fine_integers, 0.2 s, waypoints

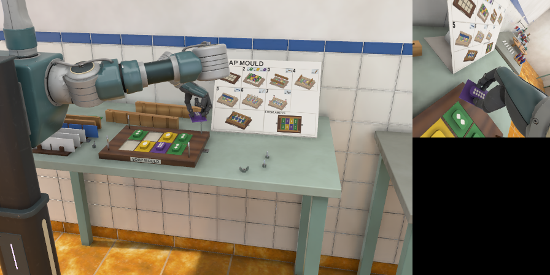R 498 -367 118, 0 -3 -100, 37 -93 3, 21, tips 15 27 124, 24 62 126, 6 63 125, -10 41 57, -21 41 52. Base. Camera -892 -688 669, 89 19 -42, 20 -98 -1
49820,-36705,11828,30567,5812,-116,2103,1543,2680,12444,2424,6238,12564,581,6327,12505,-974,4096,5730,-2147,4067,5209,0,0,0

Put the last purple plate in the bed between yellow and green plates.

48543,-29822,11756,30808,3523,-407,662,1767,4373,12013,2231,5234,12261,542,5634,12228,-963,4093,5715,-2106,4047,5225,33,57,5
